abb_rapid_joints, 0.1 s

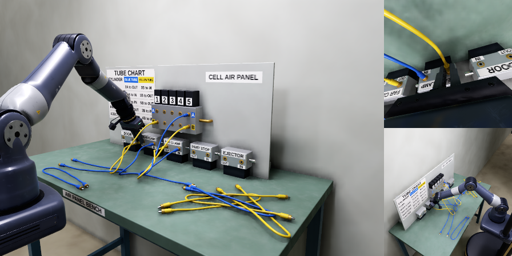R joints -24 60 59 -16 37 33, 689 243 75, 45 2 -89, -4 100 0, 12. Torso joints 548. Base. Camera -146 -756 390, 76 62 -20, 63 -78 -1
MoveAbsJ [-24.3,59.8,58.8,-16.0,37.3,32.7], vmax, fine, tool0;
g_MoveTo 11.6;
Set_torso [547.9];
Set_base [0.0,0.0,0.0];

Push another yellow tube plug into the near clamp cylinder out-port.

MoveAbsJ [-24.0,60.7,57.2,-16.2,37.2,32.6], vmax, fine, tool0;
g_MoveTo 0.4;
Set_base [0.2,0.0,0.0];
